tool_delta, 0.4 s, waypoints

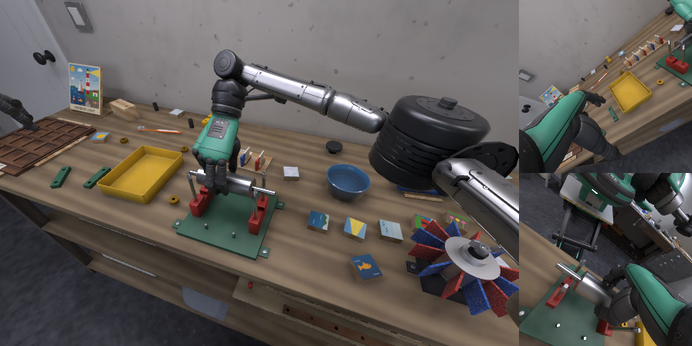R -66 326 333, 0 100 0, -32 0 -95, 36, tips 16 22 124, 24 73 126, 6 73 126, -10 43 56, -22 42 51. L -456 211 309, 0 100 -1, -32 -1 -95, 96, tips 15 12 123, 23 -106 124, 6 -106 125, -10 -40 66, -21 -39 60. Base. Head -7 36. Camera 451, 1 67 74, 100 -1 0

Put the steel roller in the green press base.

R500500532500500500485t504543481i498475492m499477490r500500500l500500500 L500501500t500500500i499500500m500500500r500500500l500500501 B500500500 E499500
